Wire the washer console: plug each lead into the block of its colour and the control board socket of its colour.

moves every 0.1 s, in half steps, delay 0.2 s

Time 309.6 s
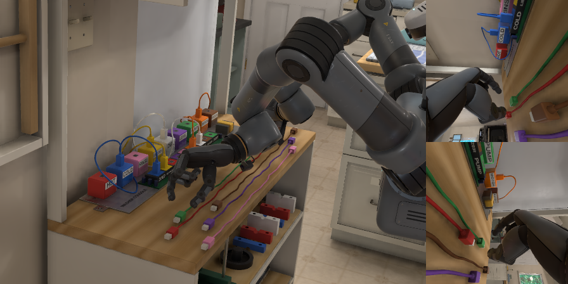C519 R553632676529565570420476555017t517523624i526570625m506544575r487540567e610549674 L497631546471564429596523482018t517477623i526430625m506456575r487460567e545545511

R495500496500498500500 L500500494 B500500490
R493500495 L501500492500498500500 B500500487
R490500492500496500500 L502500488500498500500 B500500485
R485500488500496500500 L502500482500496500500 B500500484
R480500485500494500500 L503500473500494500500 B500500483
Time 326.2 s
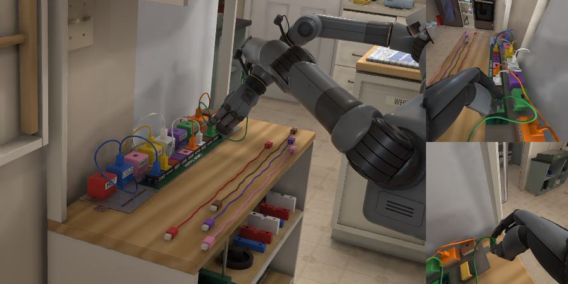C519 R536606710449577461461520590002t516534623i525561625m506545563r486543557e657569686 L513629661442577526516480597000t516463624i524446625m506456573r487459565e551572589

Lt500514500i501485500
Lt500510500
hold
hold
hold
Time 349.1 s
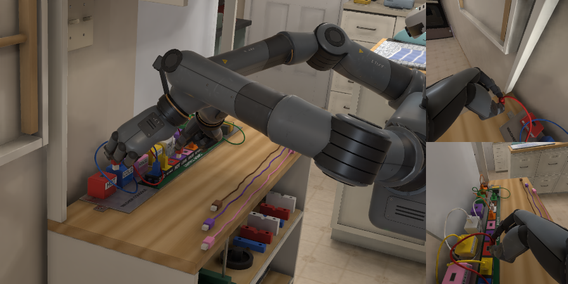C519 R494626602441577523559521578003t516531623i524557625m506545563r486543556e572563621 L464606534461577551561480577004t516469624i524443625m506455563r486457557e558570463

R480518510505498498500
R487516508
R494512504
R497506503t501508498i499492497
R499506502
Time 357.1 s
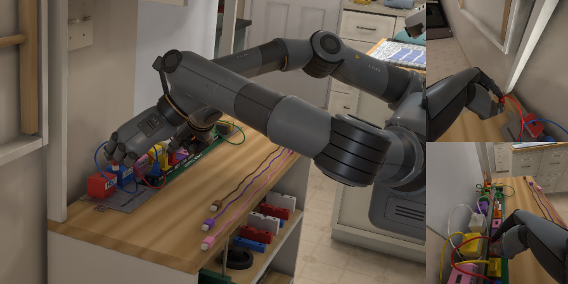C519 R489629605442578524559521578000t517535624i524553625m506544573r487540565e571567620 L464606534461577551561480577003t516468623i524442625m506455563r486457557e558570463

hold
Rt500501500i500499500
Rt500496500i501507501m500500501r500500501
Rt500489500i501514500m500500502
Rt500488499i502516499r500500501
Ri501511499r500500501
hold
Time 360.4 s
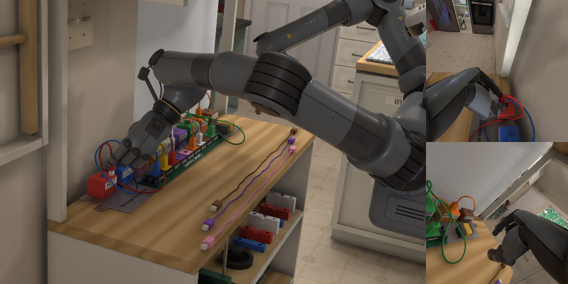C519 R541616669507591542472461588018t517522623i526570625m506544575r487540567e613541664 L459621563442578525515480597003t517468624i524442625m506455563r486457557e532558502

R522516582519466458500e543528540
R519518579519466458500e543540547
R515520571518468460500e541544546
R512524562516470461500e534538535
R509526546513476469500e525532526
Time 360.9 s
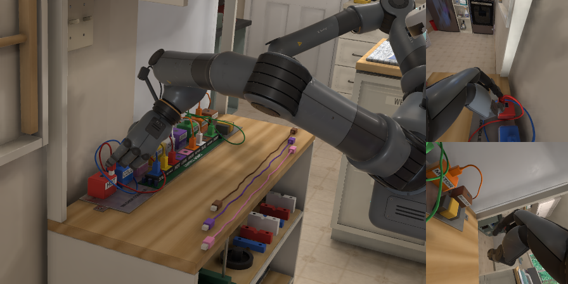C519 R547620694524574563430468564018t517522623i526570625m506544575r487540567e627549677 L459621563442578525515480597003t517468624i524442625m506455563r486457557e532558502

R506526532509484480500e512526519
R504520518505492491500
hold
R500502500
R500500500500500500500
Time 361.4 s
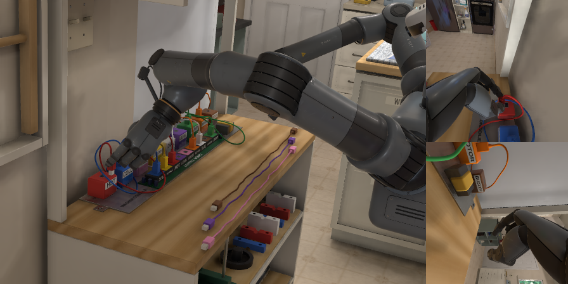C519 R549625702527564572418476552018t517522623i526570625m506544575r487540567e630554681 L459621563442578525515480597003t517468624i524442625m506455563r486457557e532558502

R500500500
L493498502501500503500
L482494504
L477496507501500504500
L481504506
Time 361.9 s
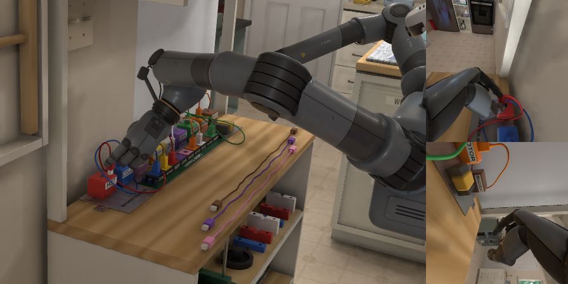C519 R549625702527564572418476552018t517522623i526570625m506544575r487540567e630555681 L458621563441577526515480597003t517468624i524442625m506455563r486457557e532558502

L488510504
L496510501
L500508500t501490497
L500508500
L501508498503498499500
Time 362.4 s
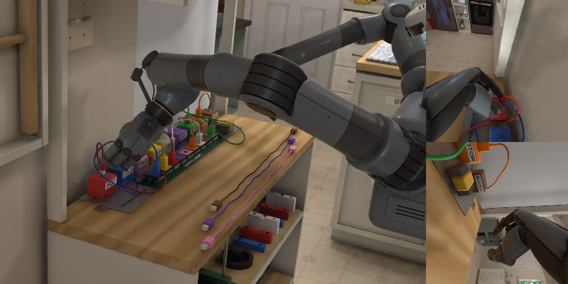C519 R549625702527564572418476552018t517522623i526570625m506544575r487540567e630555681 L454622564440576526516480597003t517468624i524442625m506455563r486457557e531559505

L501508498507496498500
L501506498
L499508502498498499500t503489497
L497508503498498499500t504487496i499512495
L496508501505498498500t504485495i499514494e501498503
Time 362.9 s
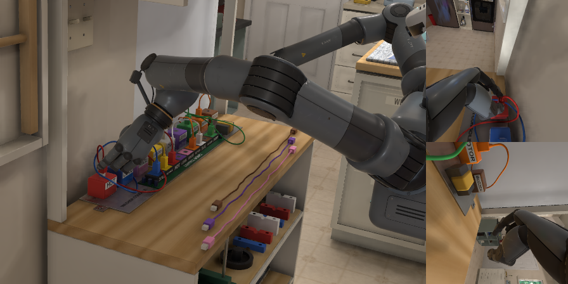C519 R549625702527564572418476552018t517522623i526570625m506544575r487540567e630555681 L454624564440576526514477596003t516468623i524442625m506455563r486457557e530560505

L499506497508498496500t504483495i499516494
L501502498501500498500t504481494i499518493
Lt504479493i498520492
L499502502497500501500i498520491
hold
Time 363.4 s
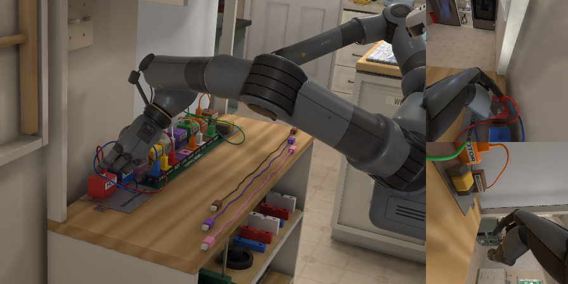C519 R549625702527564572418476552018t517522623i526570625m506544575r487540567e630555681 L454624564441576527513475596002t516468623i524443625m506455563r486457557e531559505

L500502500498500499500
hold
hold
L500500500500496500500
L500498500501492498500
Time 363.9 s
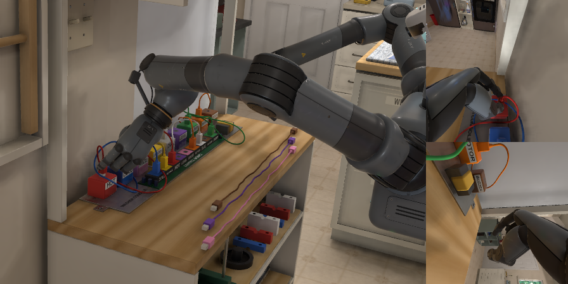C519 R549625702527564572418476552018t517522623i526570625m506544575r487540567e630555681 L454624564440576526512476596002t515468623i524443625m506455563r486457557e531559505

Lt505482494i498517493
L498502499t505489497i499511496
L498506499t505491498i499509497
L498508499t504489497i499510496
L497510501t503487496i499512495
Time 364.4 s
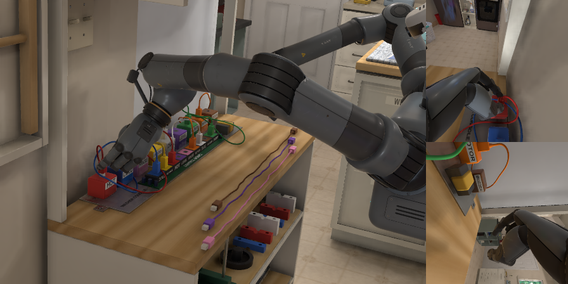C519 R549625702527564572418476552018t517522623i526570625m506544575r487540567e630555681 L454624564440576524509476597003t516468623i524442625m506455563r486457557e530559506

L496512501503500499500t503484495i499514494
L496514499507500498500t503483494i498517493
L498514495508500496500t504481494i499519492
L499512496t504479493i498520491
L503512499499500497500
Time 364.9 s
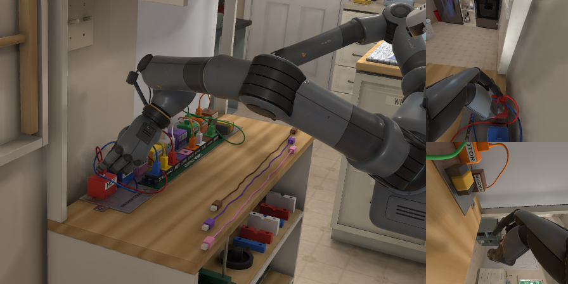C519 R549625702527564572418476552018t517522623i526570625m506544575r487540567e630555681 L454625564440575527509472596002t516468623i524443625m506455563r486457557e530560505

L501512503494500500500
L501512504489500502500
L500510506490500503500
L496510505494500500500
L496506501499500497500
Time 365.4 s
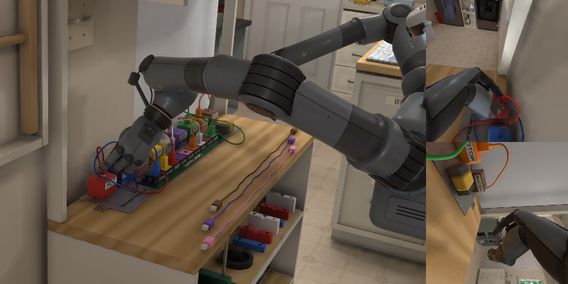C519 R549625702527564572418476552018t517522623i526570625m506544575r487540567e630555681 L454625564439576524509476597002t516468623i524443625m506455563r486457557e530560506

L499504497503500497500
L499504497
hold
hold
L498496499
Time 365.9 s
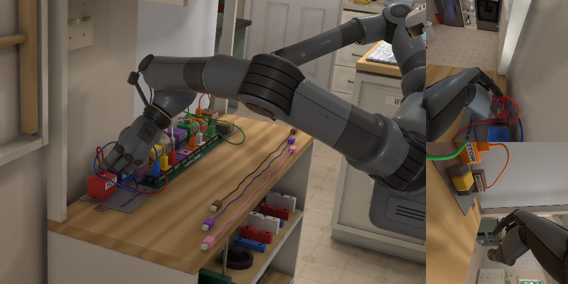C519 R549625702527564572418476552018t517522623i526570625m506544575r487540567e630555681 L454625564440576524509476597002t515467623i524443625m506455563r486457557e530560507

L498490499501500498500
L498488499t506483494i499517493
L500488500t506481494i498519492
L504490501t506480493i498520491
L506498502t505486496i499515494
L507502505t505491498i499510497
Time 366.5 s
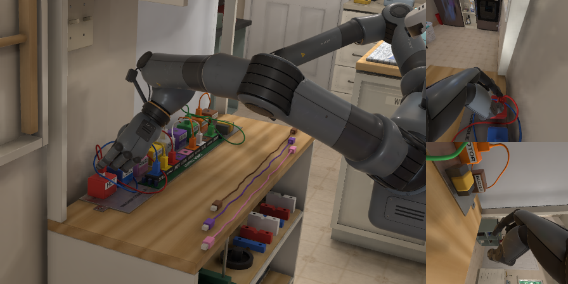C519 R549625702527564572418476552018t517522623i526570625m506544575r487540567e630555681 L454623564440576525508476597002t515467623i524442625m506455563r486457557e530559506

L508502507
hold
Lt502490497
hold
L500500500
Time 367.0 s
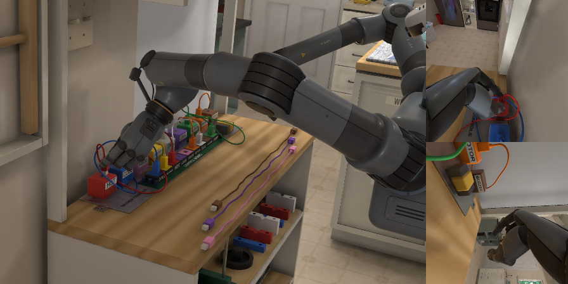C519 R549625702527564572418476552018t517522623i526570625m506544575r487540567e630555681 L455623565440576524508476597003t518468624i524442626m506455563r486457557e530559507

L500500500498500499500
L500500500495508502500
L499500497492514504500
L496500494492514504500
L494500492495508502500
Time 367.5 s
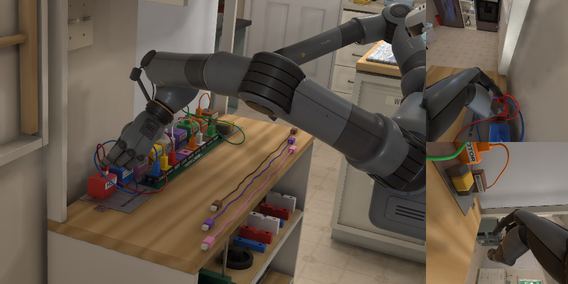C519 R549625702527564572418476552018t517522623i526570625m506544575r487540567e630555681 L455623565440576524511477597003t517468623i524442626m506455563r486457557e530559507

L498500495497504501500
hold
L500500500
L500504500
L500506500
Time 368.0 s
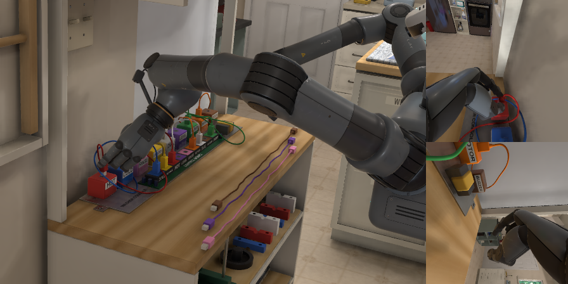C519 R549625702527564572418476552018t517522623i526570625m506544575r487540567e630555681 L455623564441576526518482597003t517468623i524442626m506455563r486457557e531559505

L501506498502498501500
L501508498505498498500
L499510497508496496500t502489497i499513495
L497510501503496499500t502486496i499515494
L499512504497496501500t502484495i499517493
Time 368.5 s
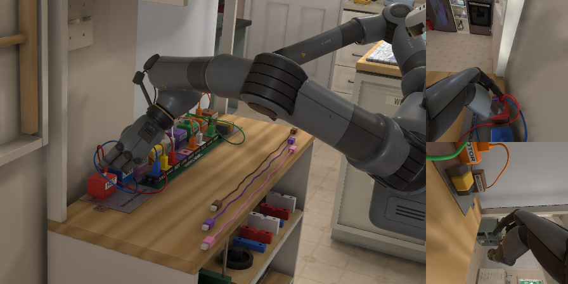C519 R549625702527564572418476552018t517522623i526570625m506544575r487540567e630555681 L455624564440576526517480596003t517468623i524442626m506455563r486457557e531559504

L499512502501498498500t502482494i498518492
L498510499506498494500t503480493i498520491
L497506497503500497500t504479493
L500504500498502499500
hold
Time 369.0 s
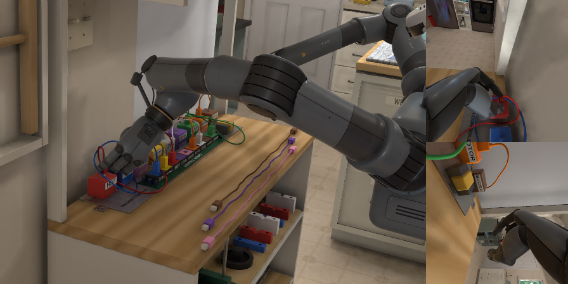C519 R549625702527564572418476552018t517522623i526570625m506544575r487540567e630555681 L454625564440576527514477596002t515468623i524443625m506455563r486457557e530560504

L502504501498500499500
hold
L500504500
Lt504484495i499515494
L500502500t501495498i499505498
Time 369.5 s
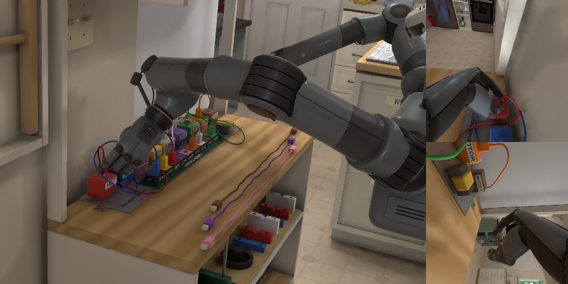C519 R549625702527564572418476552018t517522623i526570625m506544575r487540567e630555681 L454624564440576527515478596002t515468623i524443625m506455563r486457557e531560505

L500500500t500501500i500499500
L500498500t500501500i500499500
L499496502498500499500t500501500i500498500
L499488502t500502500i500498500
L499480504498500499500t500504500i500497500
L497476503498500499500t500503500
L497480503t501500500i500497500m500500501r500500501
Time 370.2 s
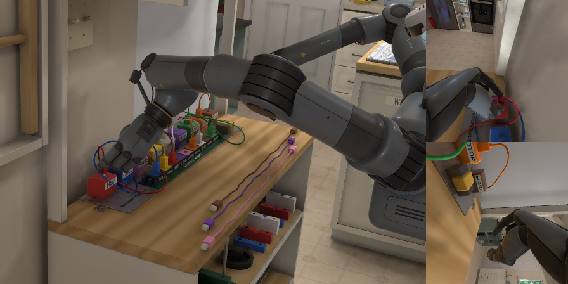C519 R549625702527564572418476552018t517522623i526570625m506544575r487540567e630555681 L454622564441577526515479597008t515472623i525439625m506455563r486457557e531559505

L499488502m500501505r500501505
Lm500500506
Lt501499500m500500506r500501505
Lm500500506r500501505
Lt501498500i500504499m500500506r500501505
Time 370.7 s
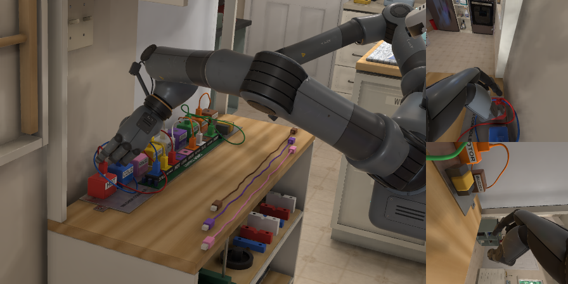C519 R549625702527564572418476552018t517522623i526570625m506544575r487540567e630555681 L454619565441577525515480597009t516472623i525436625m506456568r487458561e531558506

L501502498t501496500i500506499m500500504
L501504496
Lt500496500i499504500
Lt500497500i500503500
L500500500t500497500
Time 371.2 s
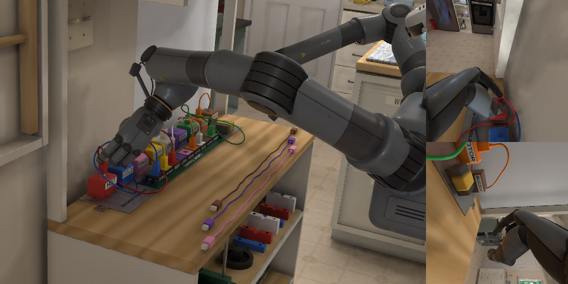C519 R549625702527564572418476552018t517522623i526570625m506544575r487540567e630555681 L454620564441577525515479597003t517468623i525442624m506456575r487459566e531559505

Lt500501500i500499500
Lt501495498i500506498m500500499r500500499
Lt500499500i500501500m500501500r500501500
Lt501495499i500504499
Lt501487496i499511495m500500497r500500498
Lt502478491i498520489m500500497r500500497
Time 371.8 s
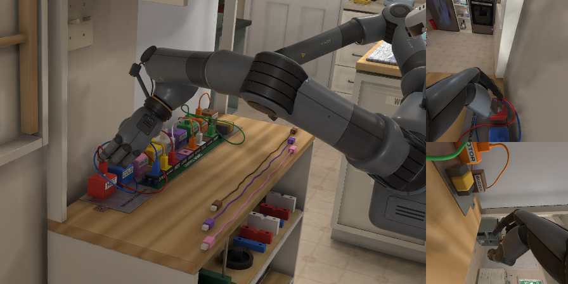C519 R549625702527564572418476552018t517522623i526570625m506544575r487540567e630555681 L454620564441577525515479597000t517464623i524446624m506456575r487460566e531559505

L500502500t502477491i498521489m500500497r500500497
L499504502t502478491m500500497r500500497
L500506500t502479491i498520490m500500497r500500497
L500508500t501485494i499515493m500500497r500500497
L498510499t500490497i499510496m500500497r500500497
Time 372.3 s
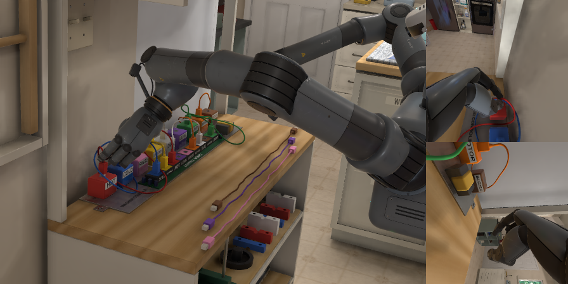C519 R549625702527564572418476552018t517522623i526570625m506544575r487540567e630555681 L454620564441577525515479597000t518461622i524447624m506456571r487460563e531559505

L498516499t500495498i500505498r500499498
L497522501t500497499i500503499r500499500
L497526501m500500501r500499502
L494528498t500495499i500504499m500500502
L493530495t500494499r500500502
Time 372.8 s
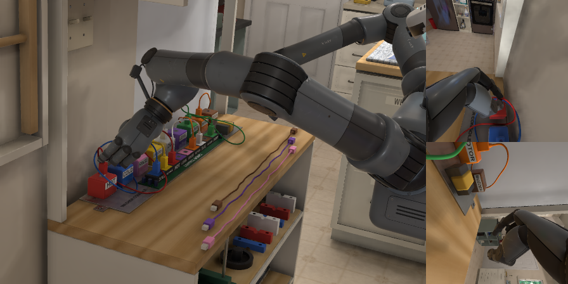C519 R549625702526564572418476552018t517522623i526570625m506544575r487540567e630555681 L454621565440576526515479597000t517463623i524447623m506456567r487459559e530559506

L496530494t501493498i500505498
L499528496t501491498i500506498
L501526498t501490497i499507498
L502526501t501489496i499507497r500500499
L501526503t501488496i499508497m500500499
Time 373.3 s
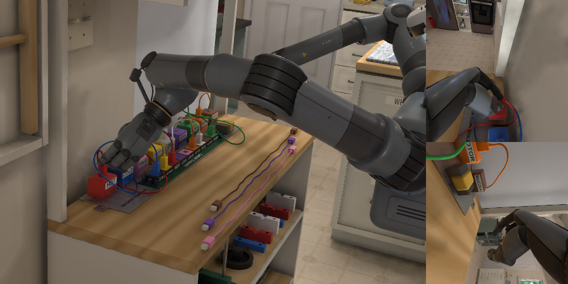C519 R549625702526564572418476552018t517522623i526570625m506544575r487540567e630555681 L454622564440575526515479597000t517463623i524448623m506456569r487459562e530560506

L501524504t501486495i499509496r500500498
L501512504i499510496m500499498r500499498
L499502502498502495500t502485495i499511495m500499498r500499498
L499500502t501486496i499510496
Lt501491498i500505499e502492505
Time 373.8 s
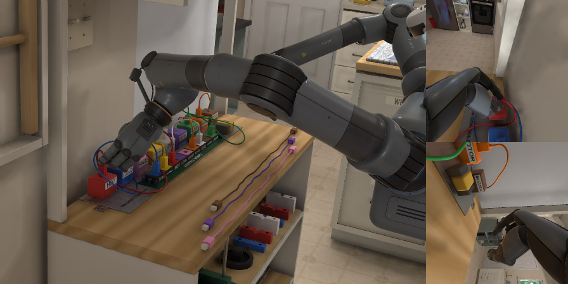C519 R549625702526564572418476552018t517522623i526570625m506544575r487540567e630555681 L454622564440576525515479597000t517463623i524449623m506456567r487458559e530560506

Li500505498
Lt501491497i500506498r500500501
L499506502t501493498i500503499m500500501
L502512501
L503518499
L502524501t501495499i500502500
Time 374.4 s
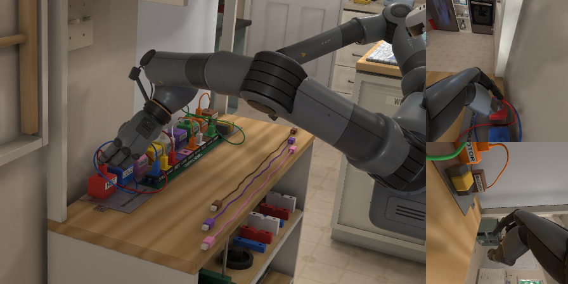C519 R549625702527564572418476552018t517522623i526570625m506544575r487540567e630555681 L454622564441577525515480597000t517463623i524448624m506455567r487458559e531559506

L501528503t500496499i500501500
L499528502t500497499i500500501m500501501r500501501
L497528503m500501502r500501502
L497528501t500497499i500499500m500501503r500501502
L497526501r500501502
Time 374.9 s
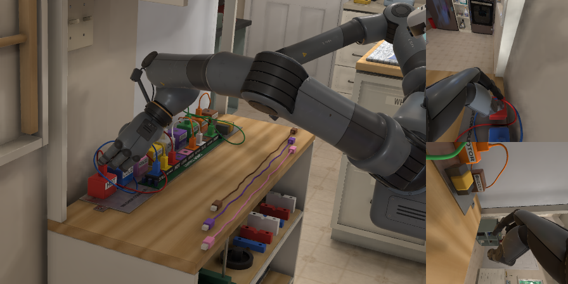C519 R549624702526564572418476552018t517522623i526570625m506544575r487540567e630555681 L454622564440576526515479597000t517464624i524449624m506456567r487458560e531559506

L499514502i500498501m500500502r500500502
L501500503t500495499i500499501m500500502r500500502
L502500501t501491498i500504499m500499500r500499500
Lt501493498i500504498m500500497r500500497
L500502500t501495499i500503499
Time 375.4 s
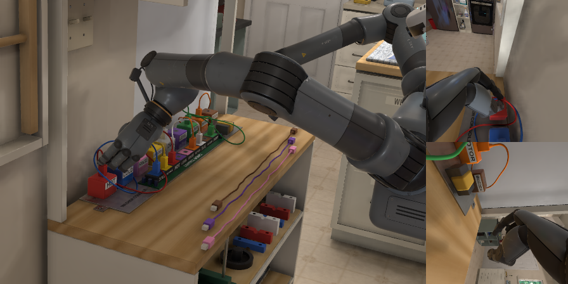C519 R549625702527564572418476552018t517522623i526570625m506544575r487540567e630555681 L454622564441577525515480597000t517464624i524448624m506457571r487459563e531559506

Li500502499m500500498
Lt501497499i500502500r500499500
R498500499 Lt500501499i500497500m500500502r500500502
Lt500509500i501489501m500500505r500501504
Lt500513500i501484501m500500506r500501505
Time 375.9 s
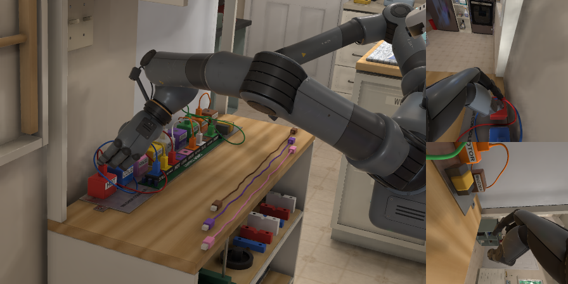C519 R549625702527564572418476552018t517522623i526570625m506544575r487540567e630555681 L454622564441577525515480597000t517463623i524447624m506456568r487459561e531559506

Lt500512500i501486500r500500504
hold
R502500501 Lt500503500i500497500m500500501r500500501
hold
hold
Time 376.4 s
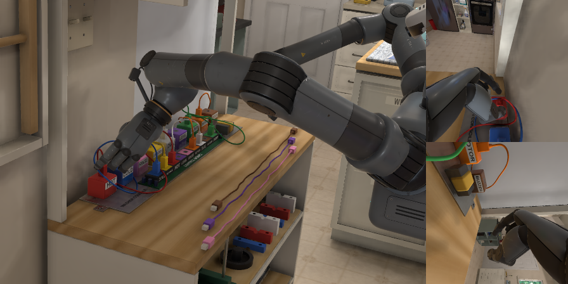C519 R549625702527564572418476552018t517522623i526570625m506544575r487540567e630555681 L454622564441577525515480597017t517477623i526430625m506456575r487459566e531559506

L502498501
hold
L503494499
L505490498
L517480495
L532470488
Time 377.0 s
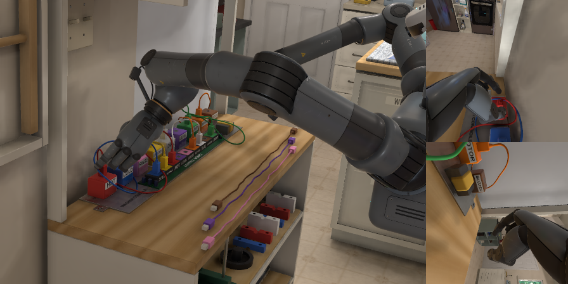C519 R549625702527564572418476552018t517522623i526570625m506544575r487540567e630555681 L454621564441577525515480597018t516477623i526430625m506456575r487460566e531558505

L557460482496502499500
L577456480491506495500
L578462483478518490500
L572472489464528483500
L563484495454534480500
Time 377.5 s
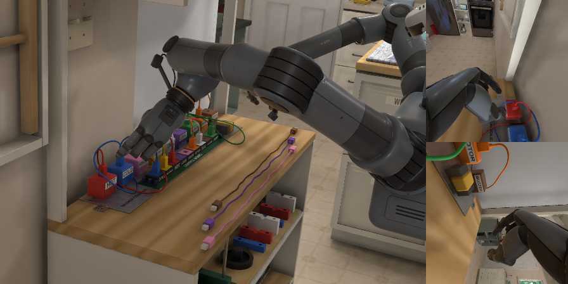C519 R549625702527564572418476552018t517522623i526570625m506544575r487540567e630555681 L468612560444579524518484597018t516477623i526430625m506456575r487460566e536555498

R500502500 L558490497452534479500
L555496500454534480500e511478512
L552500501456536480500e512476515
L552504503453536482500e506480519
L549506505453534482500e503484522
